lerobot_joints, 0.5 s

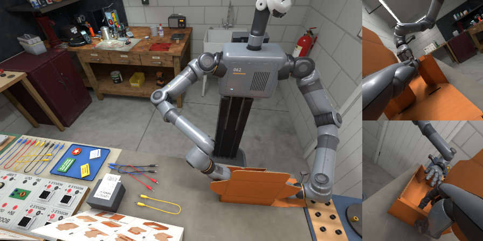R joints 41 55 -50 104 95 -59 -48, 522 -103 61, 0 6 -100, 2 100 6, 10, tips 18 29 122, 25 67 124, 6 44 71, -13 40 63. L joints 25 40 -32 81 116 -70 -79, 503 96 2, -12 -52 -84, -4 85 -52, 26, tips 50 -105 74, 33 -142 96, 6 -153 101, -22 -144 96. Torso joints 724. Base. Camera 920 -190 831, -70 -15 -70, -16 99 -4
{"right_j1.pos": 40.9, "right_j2.pos": 55.2, "right_j3.pos": -49.9, "right_j4.pos": 103.8, "right_j5.pos": 95.1, "right_j6.pos": -59.2, "right_j7.pos": -47.8, "right_grip.pos": 11, "right_thumb_x.pos": 17.5, "right_thumb_y.pos": 28.7, "right_thumb_z.pos": 122.3, "right_index_x.pos": 25.3, "right_index_y.pos": 66.6, "right_index_z.pos": 124.1, "right_middle_x.pos": 5.6, "right_middle_y.pos": 44.1, "right_middle_z.pos": 71.4, "right_ring_x.pos": -13.2, "right_ring_y.pos": 40.4, "right_ring_z.pos": 63.4, "left_j1.pos": 25.4, "left_j2.pos": 39.9, "left_j3.pos": -31.7, "left_j4.pos": 81.1, "left_j5.pos": 116.3, "left_j6.pos": -69.7, "left_j7.pos": -79.1, "left_grip.pos": 27, "left_thumb_x.pos": 49.6, "left_thumb_y.pos": -105.3, "left_thumb_z.pos": 74.1, "left_index_x.pos": 33.3, "left_index_y.pos": -142.5, "left_index_z.pos": 96.5, "left_middle_x.pos": 5.6, "left_middle_y.pos": -153.0, "left_middle_z.pos": 101.2, "left_ring_x.pos": -21.9, "left_ring_y.pos": -144.5, "left_ring_z.pos": 95.9, "t1.pos": 724.1, "forward.pos": 0.0, "left.pos": 0.0, "turn_left.pos": 0.0}

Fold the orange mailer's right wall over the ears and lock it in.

{"right_j1.pos": 40.9, "right_j2.pos": 55.0, "right_j3.pos": -49.9, "right_j4.pos": 103.3, "right_j5.pos": 95.2, "right_j6.pos": -59.4, "right_j7.pos": -48.1, "right_grip.pos": 9, "right_thumb_x.pos": 17.4, "right_thumb_y.pos": 28.9, "right_thumb_z.pos": 122.3, "right_index_x.pos": 25.4, "right_index_y.pos": 63.6, "right_index_z.pos": 123.6, "right_middle_x.pos": 5.6, "right_middle_y.pos": 44.1, "right_middle_z.pos": 70.7, "right_ring_x.pos": -13.3, "right_ring_y.pos": 40.3, "right_ring_z.pos": 63.4, "left_j1.pos": 25.4, "left_j2.pos": 39.5, "left_j3.pos": -32.1, "left_j4.pos": 80.1, "left_j5.pos": 115.9, "left_j6.pos": -69.9, "left_j7.pos": -79.9, "left_grip.pos": 29, "left_thumb_x.pos": 53.2, "left_thumb_y.pos": -104.1, "left_thumb_z.pos": 74.6, "left_index_x.pos": 33.1, "left_index_y.pos": -142.4, "left_index_z.pos": 97.0, "left_middle_x.pos": 5.6, "left_middle_y.pos": -153.2, "left_middle_z.pos": 101.1, "left_ring_x.pos": -22.1, "left_ring_y.pos": -143.7, "left_ring_z.pos": 96.9, "t1.pos": 723.6, "forward.pos": 0.0, "left.pos": 0.0, "turn_left.pos": 0.0}
